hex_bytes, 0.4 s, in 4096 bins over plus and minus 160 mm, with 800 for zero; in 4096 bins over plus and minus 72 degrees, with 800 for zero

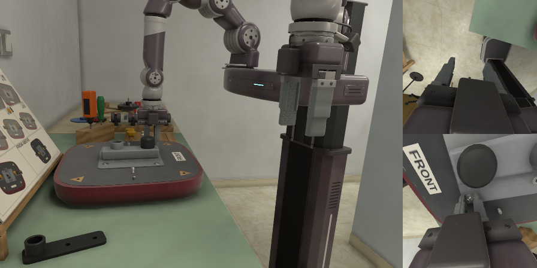R -154 274 969, 0 100 0, -96 0 -27, 20. L 165 87 477, 0 100 0, -27 0 96, 68. Base. Camera 1156, 1 23 97, 100 -4 0

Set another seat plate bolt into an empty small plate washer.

5827957637FF7FE80EC927FE7FC801800800800476800800800
